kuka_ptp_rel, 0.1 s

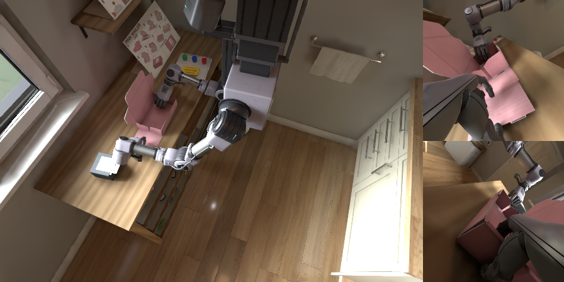R joints 16 -6 91 35 -88 -87, 523 -117 18, 28 6 -96, 4 100 8, 49, tips 15 14 125, 23 76 125, 5 79 125, -14 80 122, -35 80 110. L joints 27 9 71 53 -94 -81, 537 210 9, 2 -14 -99, -11 98 -14, 34, tips 15 -12 110, 24 -78 110, 5 -43 74, -11 -40 66, -27 -38 60. Torso joints 659. Base. Camera -47 689 1286, 15 -44 -88, -96 -29 -2

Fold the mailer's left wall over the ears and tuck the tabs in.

R: GRIP(50.9)
R: SET_index({index_x 0.9, index_y 1.3, index_z 0.7})
L: PTP_REL {A1 -0.29, A2 0.40, A3 1.04, A4 1.69, A5 -0.11, A6 0.56}
L: GRIP(19.3)
